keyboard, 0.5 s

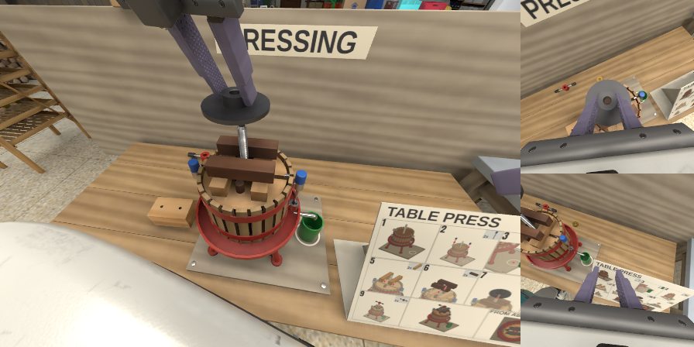R 271 129 110, -1 87 50, 100 0 3, 38. L -40 107 270, 21 87 45, 90 1 -44, 41. Base. Camera 529, 0 73 68, 100 0 0

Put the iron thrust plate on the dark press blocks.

L> d7 f11 s14 q3 x10
